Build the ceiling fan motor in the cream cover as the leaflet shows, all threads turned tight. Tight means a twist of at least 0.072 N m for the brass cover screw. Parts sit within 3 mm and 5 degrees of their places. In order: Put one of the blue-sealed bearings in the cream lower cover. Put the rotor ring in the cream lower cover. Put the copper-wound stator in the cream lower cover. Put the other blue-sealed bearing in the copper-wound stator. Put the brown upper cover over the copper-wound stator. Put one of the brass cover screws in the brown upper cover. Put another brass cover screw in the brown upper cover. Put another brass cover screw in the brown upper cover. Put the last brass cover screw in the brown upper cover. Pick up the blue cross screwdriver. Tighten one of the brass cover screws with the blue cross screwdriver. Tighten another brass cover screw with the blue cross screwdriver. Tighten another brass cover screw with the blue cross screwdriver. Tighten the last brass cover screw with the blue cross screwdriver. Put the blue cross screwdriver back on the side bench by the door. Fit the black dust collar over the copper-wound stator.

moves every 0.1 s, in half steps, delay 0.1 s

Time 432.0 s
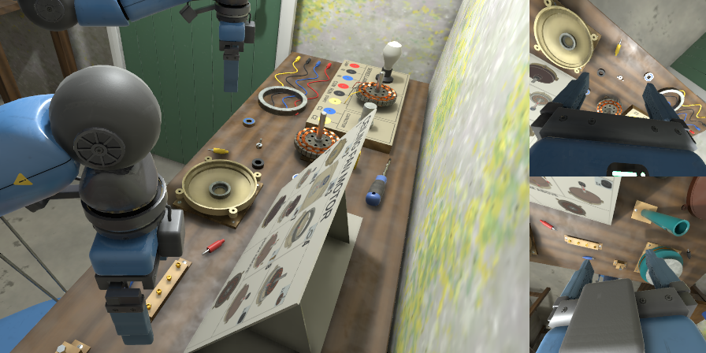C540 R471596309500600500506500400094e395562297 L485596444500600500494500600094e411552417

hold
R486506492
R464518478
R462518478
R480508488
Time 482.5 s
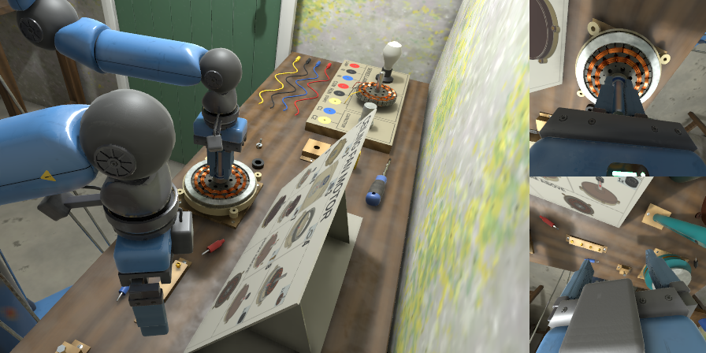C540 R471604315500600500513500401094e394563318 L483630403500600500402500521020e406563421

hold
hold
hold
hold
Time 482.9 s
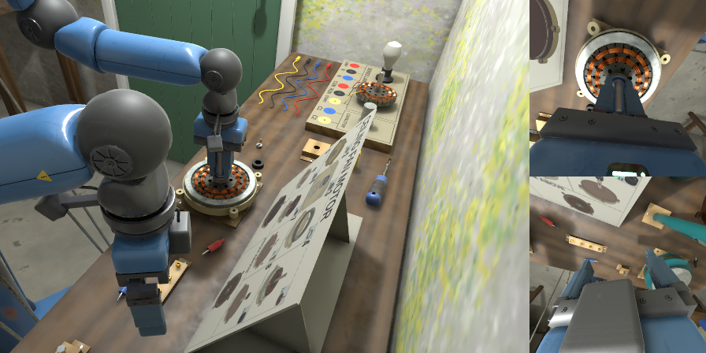C540 R471604315500600500513500401094e394563318 L483630403500600500402500521020e406563421

R501500484500502500470 L498520502
R497498464500504500500 L498504502
R480490438500510502500 L498476500
R464482417500516502500 L500442500
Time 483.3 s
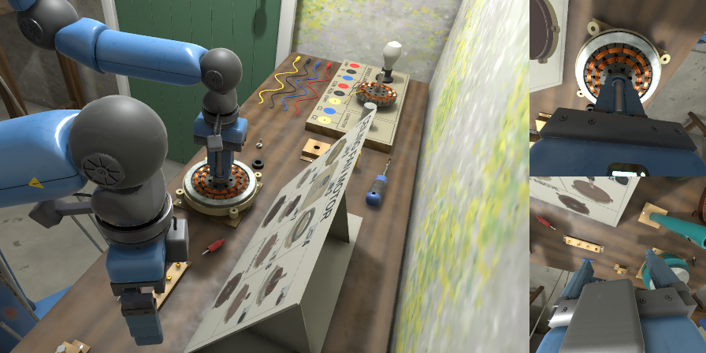C540 R471604311500600500511500401094e393563319 L483630403500600500402500521020e406563421

R461482399498520500500 L498424500
R466488387498520500500 L496426500
R482498382498520500500 L498444500
R502510380498522502500 L502466500
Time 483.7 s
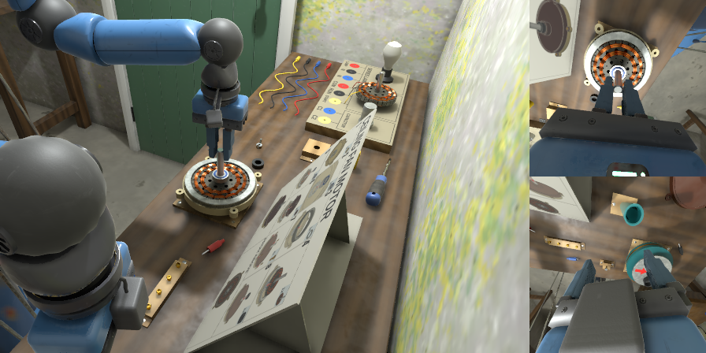C540 R464601290500600501498501400080e394563323 L483616403500600500402500521020e405563421

R518520381498522502500 L504486500
R530526386498520500500
R540532391498520500500
R547536397498520500500
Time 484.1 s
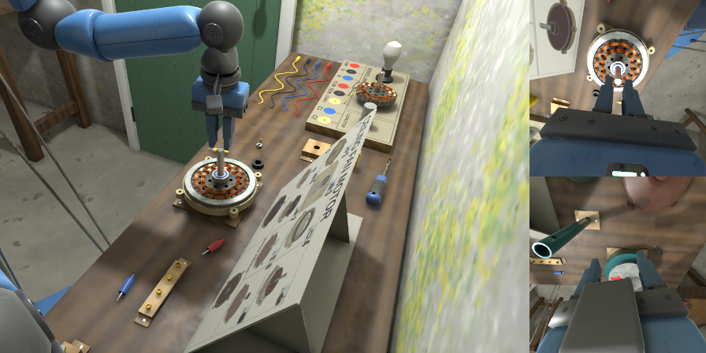C540 R466604265500600501482501402064e408564316 L483612403500600500402500521020e406563421

R557542406498522500500
R566550414498520500500
R573554429498516500500
R570554441498514500500
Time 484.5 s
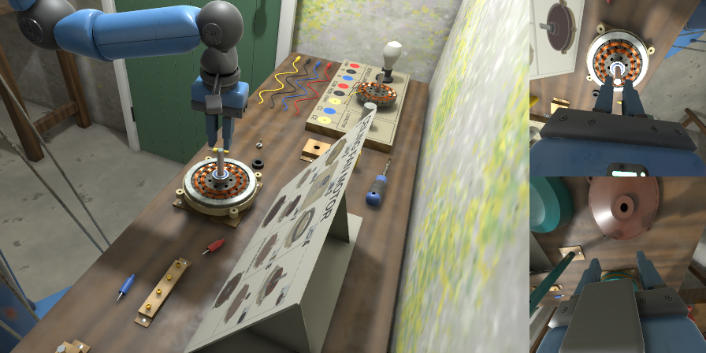C540 R478614244500600501467501406064e423561301 L483611403500600500402500521020e406563421

R551544457 L500500500
R528530474
R511516489
hold
